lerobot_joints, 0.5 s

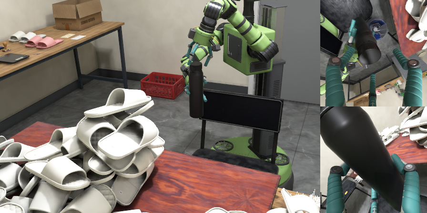R joints 65 -11 -73 67 -88 11 -33, 491 353 198, 21 98 0, 98 -21 0, 87. L joints 141 -18 113 83 63 91 76, 507 329 334, 31 -16 -94, 73 67 13, 92. Torso joints 551. Camera 1076 1669 826, -26 -86 -43, -95 31 -6
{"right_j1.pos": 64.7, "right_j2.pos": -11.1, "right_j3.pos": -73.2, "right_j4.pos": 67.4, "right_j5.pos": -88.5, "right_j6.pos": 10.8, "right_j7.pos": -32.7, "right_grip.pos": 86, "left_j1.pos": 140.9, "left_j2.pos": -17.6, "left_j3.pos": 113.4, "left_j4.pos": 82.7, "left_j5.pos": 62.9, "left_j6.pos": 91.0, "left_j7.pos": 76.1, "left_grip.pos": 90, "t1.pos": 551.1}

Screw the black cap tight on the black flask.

{"right_j1.pos": 64.9, "right_j2.pos": -11.0, "right_j3.pos": -73.3, "right_j4.pos": 67.6, "right_j5.pos": -88.7, "right_j6.pos": 10.7, "right_j7.pos": -32.4, "right_grip.pos": 71, "left_j1.pos": 130.5, "left_j2.pos": -18.2, "left_j3.pos": 105.9, "left_j4.pos": 69.2, "left_j5.pos": 56.0, "left_j6.pos": 101.2, "left_j7.pos": 147.9, "left_grip.pos": 90, "t1.pos": 551.5}
